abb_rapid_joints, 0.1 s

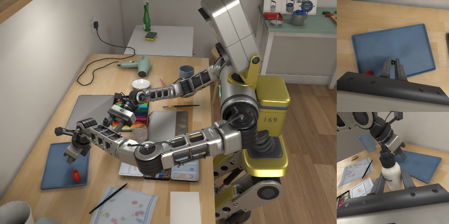R joints 42 22 -48 92 -111 36 -24, 548 47 101, 46 83 -31, 87 -49 0, 41. L joints 80 24 -85 59 68 -60 -151, 672 157 48, 48 -8 -88, -18 -98 0, 12. Torso joints 301. Base. Camera 202 998 944, 8 -80 -60, -99 -10 0
T_ROB_R: MoveAbsJ [41.9,22.0,-47.7,92.0,-111.5,36.5,-23.8], vmax, fine, tool0;
T_ROB_R: g_MoveTo 40.8;
T_ROB_L: MoveAbsJ [79.8,23.6,-85.4,58.7,68.1,-59.7,-151.4], vmax, fine, tool0;
T_ROB_L: g_MoveTo 11.8;
Set_torso [300.7];
Set_base [0.0,0.0,0.0];

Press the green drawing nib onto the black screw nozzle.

T_ROB_R: MoveAbsJ [41.8,22.0,-47.7,92.0,-111.5,36.5,-23.7], vmax, fine, tool0;
T_ROB_R: g_MoveTo 29.8;
T_ROB_L: MoveAbsJ [83.4,27.0,-85.2,70.0,67.5,-65.4,-145.0], vmax, fine, tool0;
T_ROB_L: g_MoveTo 7.1;
Set_base [-0.2,0.0,0.0];
